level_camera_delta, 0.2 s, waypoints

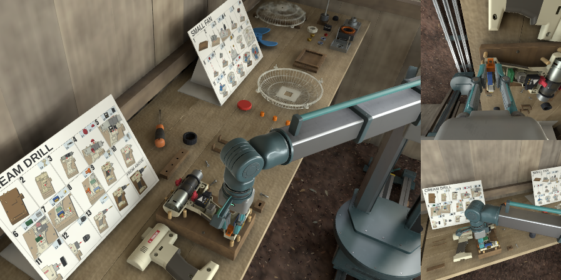R 94 815 589, 0 100 0, -89 0 46, 17. Base. Camera 920, 3 67 74, 100 -5 0

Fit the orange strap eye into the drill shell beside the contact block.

R500510500500501500483 B500500500
